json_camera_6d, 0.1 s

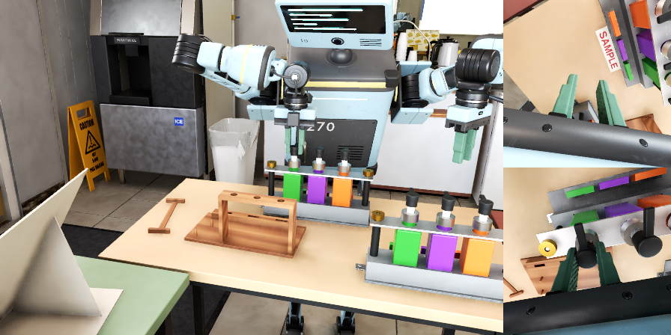R 122 -52 1252, 0 94 34, 97 8 -24, 24. L 488 -26 1025, 0 94 34, -80 21 -57, 27. Base. Camera 576, 0 -94 -34
{"right": {"position": [0.122, -0.052, 1.252], "rotation": [0.257, -0.330, 0.909, 0.967, 0.084, -0.243], "gripper": 0.024}, "left": {"position": [0.488, -0.026, 1.025], "rotation": [0.606, 0.272, -0.747, -0.795, 0.210, -0.568], "gripper": 0.027}, "base": [0.000, 0.000, 0.000]}

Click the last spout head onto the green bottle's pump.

{"right": {"position": [0.122, -0.053, 1.252], "rotation": [0.257, -0.330, 0.908, 0.966, 0.084, -0.243], "gripper": 0.039}, "left": {"position": [0.488, -0.026, 1.025], "rotation": [0.606, 0.272, -0.747, -0.795, 0.210, -0.568], "gripper": 0.027}, "base": [0.000, 0.000, 0.000]}
